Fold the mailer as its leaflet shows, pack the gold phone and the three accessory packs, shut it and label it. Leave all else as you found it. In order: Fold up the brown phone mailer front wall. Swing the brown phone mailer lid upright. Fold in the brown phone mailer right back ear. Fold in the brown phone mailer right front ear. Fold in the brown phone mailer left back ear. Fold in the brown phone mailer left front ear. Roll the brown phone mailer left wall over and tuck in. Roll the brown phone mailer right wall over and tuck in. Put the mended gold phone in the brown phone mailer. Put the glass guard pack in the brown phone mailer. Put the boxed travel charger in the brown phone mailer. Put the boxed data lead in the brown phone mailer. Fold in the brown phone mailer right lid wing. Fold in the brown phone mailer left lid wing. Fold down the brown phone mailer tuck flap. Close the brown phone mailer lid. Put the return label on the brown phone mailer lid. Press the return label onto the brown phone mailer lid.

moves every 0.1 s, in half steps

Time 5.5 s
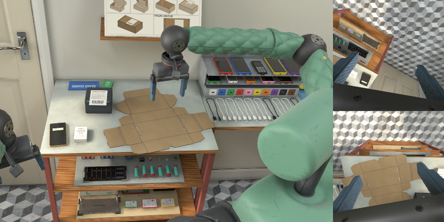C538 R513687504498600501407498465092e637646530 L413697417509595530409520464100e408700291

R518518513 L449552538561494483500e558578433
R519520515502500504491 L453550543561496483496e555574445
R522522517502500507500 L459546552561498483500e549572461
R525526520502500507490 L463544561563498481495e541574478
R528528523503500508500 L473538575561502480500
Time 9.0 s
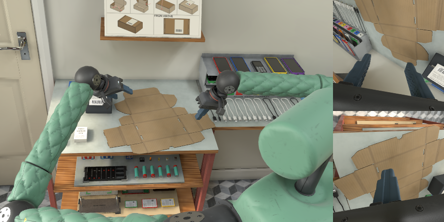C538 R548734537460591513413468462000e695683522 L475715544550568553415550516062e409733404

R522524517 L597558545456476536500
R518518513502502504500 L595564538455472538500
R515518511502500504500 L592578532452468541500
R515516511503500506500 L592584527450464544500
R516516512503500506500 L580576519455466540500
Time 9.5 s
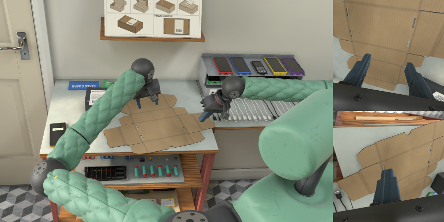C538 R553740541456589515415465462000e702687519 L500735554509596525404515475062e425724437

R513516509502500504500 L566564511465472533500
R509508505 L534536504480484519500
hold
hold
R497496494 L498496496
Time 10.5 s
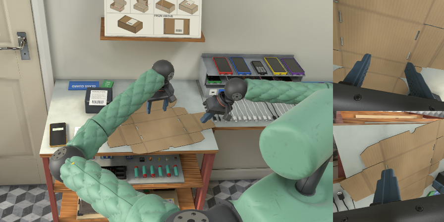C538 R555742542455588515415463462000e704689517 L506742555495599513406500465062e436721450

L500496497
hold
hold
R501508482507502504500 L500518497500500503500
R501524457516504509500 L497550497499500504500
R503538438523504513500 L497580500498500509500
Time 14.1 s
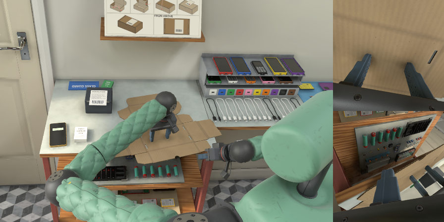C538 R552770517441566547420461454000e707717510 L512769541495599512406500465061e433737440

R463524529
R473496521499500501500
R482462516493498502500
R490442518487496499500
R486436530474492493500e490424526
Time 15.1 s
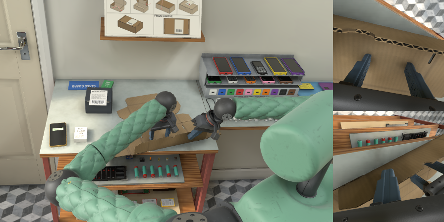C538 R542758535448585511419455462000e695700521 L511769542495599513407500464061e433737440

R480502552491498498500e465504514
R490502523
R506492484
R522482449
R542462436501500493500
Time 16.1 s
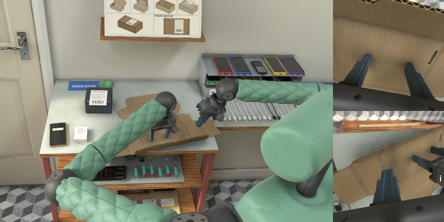C538 R550747544462592508412467467000e696691522 L511769542495599514407500465061e433737440

R488502629501508487500e442494526
R482506627501508487500e428492529
R474508627501508484500e411494533
R462514622501508482500e393496535
R452518618499508480500e374502534
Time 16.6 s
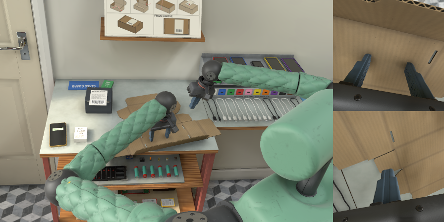C538 R546749574473596509407476473000e677688529 L511769542495599513407500465061e433737439

R446522619498508479500e359504531
R443522616498508479500e344502526
R443524613499508477500e334508517
R447520603499506480500e336510508
R457516586499504483500e346510500
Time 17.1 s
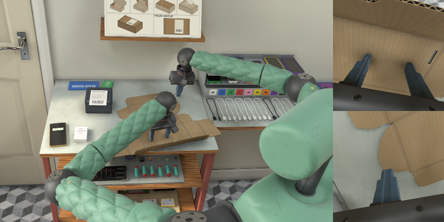C538 R531756608493600506402495480000e641688534 L511769542495599513407500465061e433736440

R474508555501504490500
R488500522503502494500
hold
hold
hold
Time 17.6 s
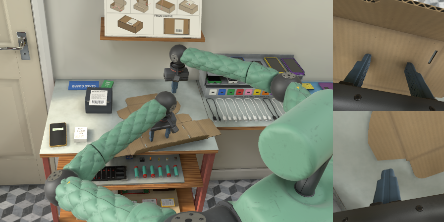C538 R528758615499600507402500481000e629688534 L511769542495599514407500465061e433737440

hold
hold
R501498499
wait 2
R500498497
hold
R499506499
R493532507
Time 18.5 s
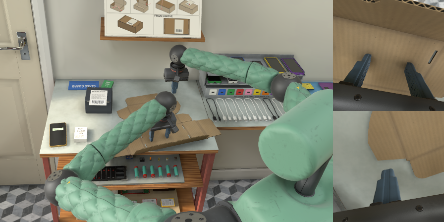C538 R528758615499600507402500481000e629689534 L511769542495599514407500465061e433737440

R489554512500498500500
R490552508
R496534499
R498516493
R501510487
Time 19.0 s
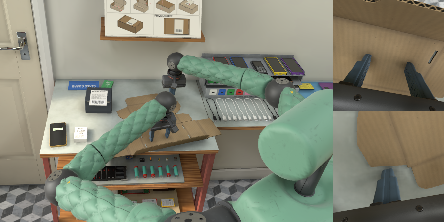C538 R526768617499600507402500480000e625695533 L511769542495599514407500465061e433737440

R501502484
R502498486
hold
R498498490497498506500e489508498
R497496492494498522500
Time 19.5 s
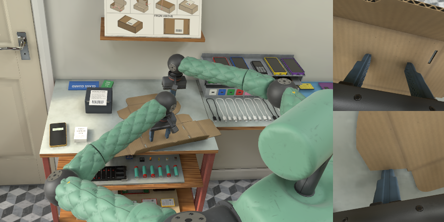C538 R526769615497600508402499480000e628695534 L511769541495599513406500465061e433737440

R497492492491496537500
R500494492488496546500
R500490492488498546500
R498492493491504540500
R498492493493514531500e531536493
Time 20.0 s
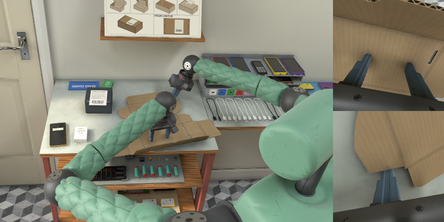C538 R526768615462593500409463481000e644704533 L511769541495599513406500466061e433737439

R501492493492530517500e520516496
R501490493489538506500e504504498
R501492493483534501500
R500492492473524500500
R498492490460512502500
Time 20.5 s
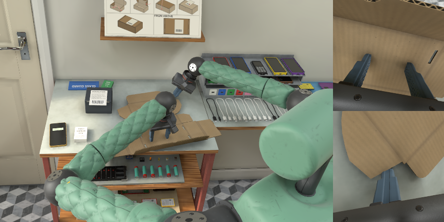C538 R527767615456590501411456511000e648705532 L511769541495599513406500466061e433736439

R498488487455502505500
R496478486455498505500
R498464482466498507500
R498448479494494513500
R502440474521490519500e551498500
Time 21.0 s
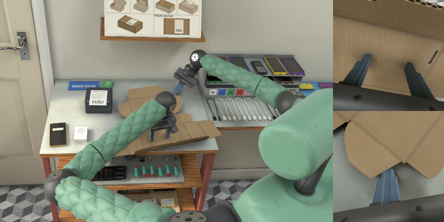C538 R527760613450583477414455523000e642707532 L511769541495599513406500466062e433736440

R504436471532486521500e571494497
R504442471532486518500
R501466482520490510500
R497488489
hold
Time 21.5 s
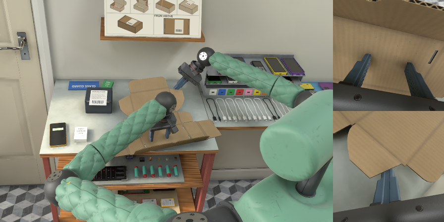C538 R528749609441580490419441505000e657705531 L511769541495599513406500466062e433737439

hold
R500476479503496506500
R507454463509492511500
R510446450509486514500
R509452446505480513500
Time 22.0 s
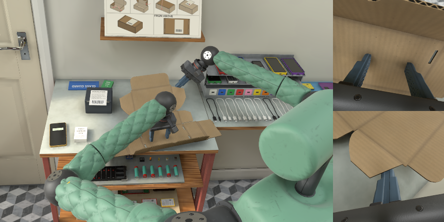C538 R530742603437577491423436498000e664705530 L511769541495599513406500466062e433737439

R503462438499474510500e508510497
R498472431493468507500e500506497
R502488426490466502500
R508504426490466493500
R515516430495472485500
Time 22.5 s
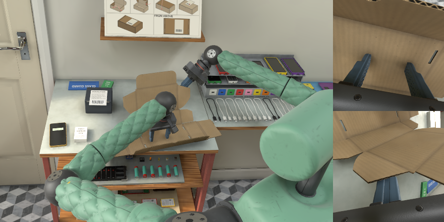C538 R532737587439574471428433482000e668706529 L511769541495599513406500466062e433737439

R516524431503482476500
R512522430517492469500
R505522429527498468500e507462504
R499524429527502479500
R498520436521504492500
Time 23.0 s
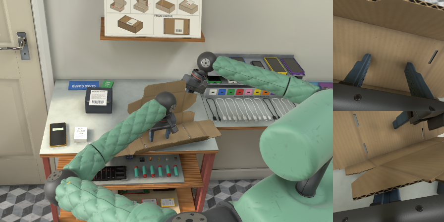C538 R534744570459589480416455469000e672700529 L511769541495599513406500466062e433737439

R501514457513502498500
R499502489504500498500
R499500531497500497500
R498502565494500497500
R500510586e454508509
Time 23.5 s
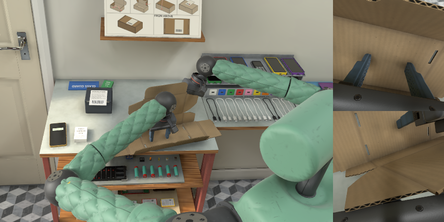C538 R534746571461591484415458468000e671700529 L511769541495599513406500466062e433737439

R511520589501500501500e465512506
R542528576505502510500e511522494
R574522556505502518500e554530482
R594516534505502521500e582532472
R584510514504502520500e575530471
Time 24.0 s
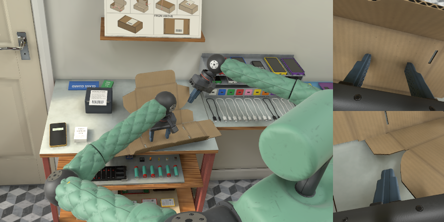C538 R544751588454588485418452468000e679704526 L511769541495599513406500466062e433737439

R553504504503502511500
R518500501
hold
R496500499500500500500
R497504497497500503500
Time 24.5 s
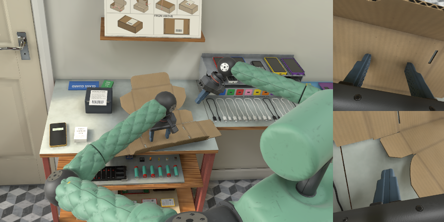C538 R553752589448585487422447468000e686706524 L511769541495599513406500466062e433736439

R493532496491500510500
R484560494484500518500
R468570487483500519500
R459548479488500516500
R470502459493500510500e491520498
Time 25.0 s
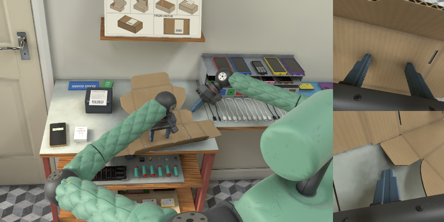C538 R548765587438575478429434474000e683718522 L511769541495599513406500466062e433736439

R486458441502500504500e518488498
R481440429504502501500e521480498
R458450424506502503500e503488503
R430474437507502504500
R417500452509502502500
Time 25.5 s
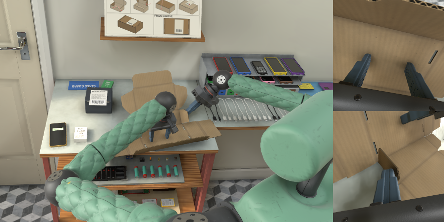C538 R541755572435574481431433473000e686714522 L511769541495599513406500466062e433737439

R416526470506502503500
R431540486
R462530495
R489506498
R525474496e514486499
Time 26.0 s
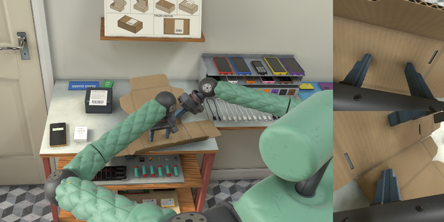C538 R525762567434574484431433472000e677718524 L511769541495599513406500466062e433737440

R553456489499500499500
R584462473
R604482454
R613500443503500497500
R617510436508502494500e612478448
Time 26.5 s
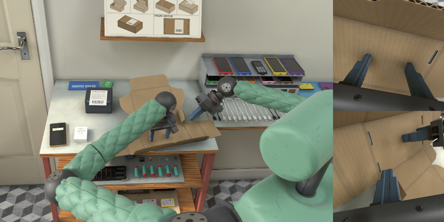C538 R547755559435574485431434472000e699713516 L511769541495599513406500466062e433737439

R613512432523506486500e605466447
R604514427533510481500e598462446
R575522420529510483500
R541532419518506489500
R493528434507502493500
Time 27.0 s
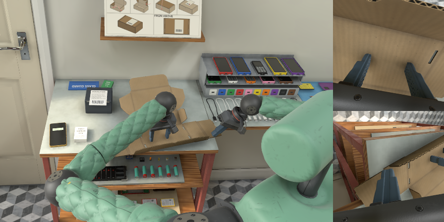C538 R569761540444582506422449465000e721706504 L511769541495599513406500466062e433737439

R461514457
R446488500497498500500
R449470535492496503500
R439460547481494507500
R423464538472492510500e423510546
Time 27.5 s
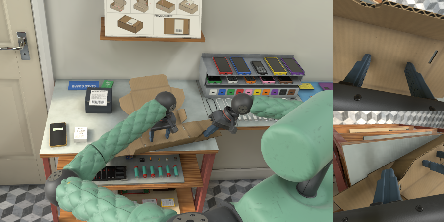C538 R558758541443582500423446466000e711709510 L511769541495599513406500466062e433737439

R410482510467490513500e417522544
R409500485469490513500
R424520461478492510500
R447530452489496506500
R473524465
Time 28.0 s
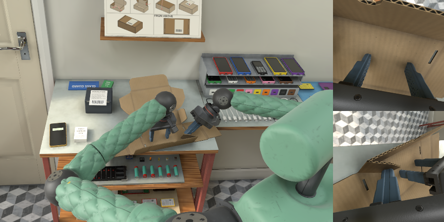C538 R538760537437574478430433474000e695716518 L511769541495599513406500466062e433737440

R492506488
R512482522504502498500
R528464544508500497511
R535452559518486489500
R533452562526470483524
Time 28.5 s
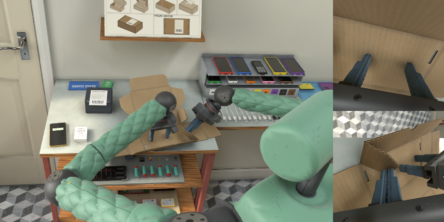C538 R542756543440577480429437468011e695713518 L511769541495599513406500466062e433737439

R523454556532460480500e460450529
R516462545533456479514e459454528
R510466536532452480500e455460526
R504474525525450482515e450468525
R498478517520446483500
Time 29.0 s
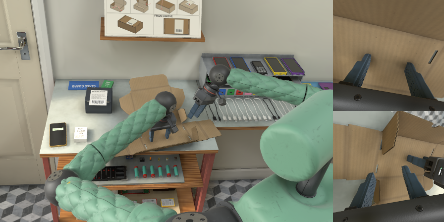C538 R546746555461591483442462428054e687701524 L511769541495599513406500466062e433737439

R495482512518444484514
R490482508515444487500
R492484506515444487514
R492484506515444487500e446474518
R490486505515444487514
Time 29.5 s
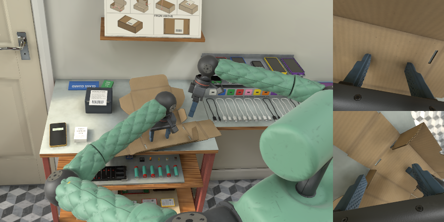C538 R544743558482597482482479404082e674695529 L511769541495599513406500466062e433737440

R490484505515444487500
R490486505515444487514
R490484505515446487500
R493486505514450488500
R496490502507470493500
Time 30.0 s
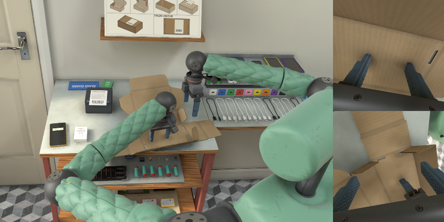C538 R542740559499599489525490404110e664689532 L511769541495599513406500466062e433737440

R497496500503488497500
hold
R501498499
R500500500
R494520513496500499500e475508504
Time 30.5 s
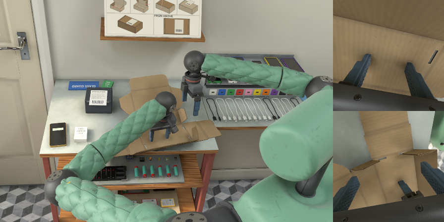C538 R542739560503600491534491406110e663689532 L511769541495599513406500466062e433737440

R487540529493500496500
R482550538490500496500
R483552533490500496500
R493540510494500497500
R503526484
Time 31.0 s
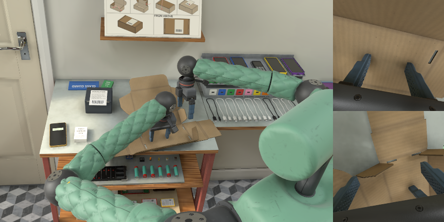C538 R539751567506598484534483407110e655694533 L511769541495599513406500466062e433737440

R515504460500500500500
R520486445e525502496
R524492432e528500496
R524504432499500499500
R520516442504500501500
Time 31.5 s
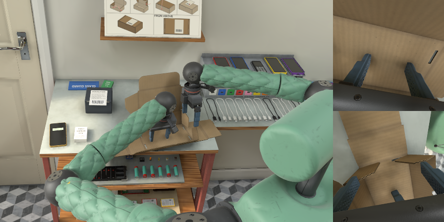C538 R544750553505599486534485407110e663693532 L511769541495599513406500466062e433737440

R514524458507500504491
R507522477507500504500
R501516496503500500479
R496512504
R495514509496500499487
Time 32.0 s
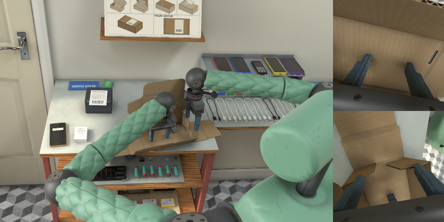C538 R545752550503600492534491406079e667695531 L511769541495599513406500466062e433737440

R494516513497500500500
R495518514501500501483
R495522514509500502500
R496522510514500505500
R497522506
